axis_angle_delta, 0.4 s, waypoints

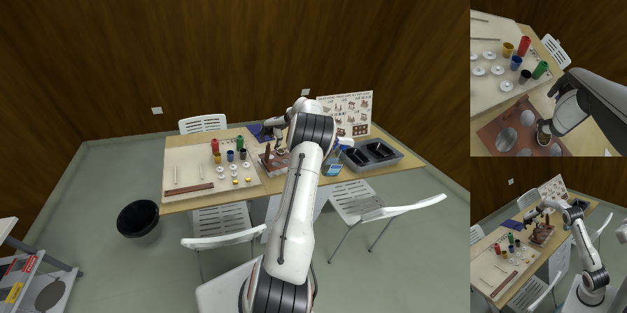R 678 -386 129, -2 0 -100, 95 31 -2, 45, tips 21 21 177, 22 112 178, 9 62 105, -14 55 91, -30 55 83. Base. Head -24 43. Camera 17 121 794, 66 -29 -69, -40 -91 0

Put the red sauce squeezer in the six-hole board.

position: 8.6 13.2 2.1; rotation: 0.41 -0.91 -0.06 0.5; gripper: 4.5; thumb: 0.0 0.0 0.0; index: 0.0 0.0 0.0; middle: 0.0 0.0 0.0; ring: 0.0 0.1 0.2; little: 0.0 0.0 0.1
base: 0.0 0.0 0.0
head: -0.1 0.0
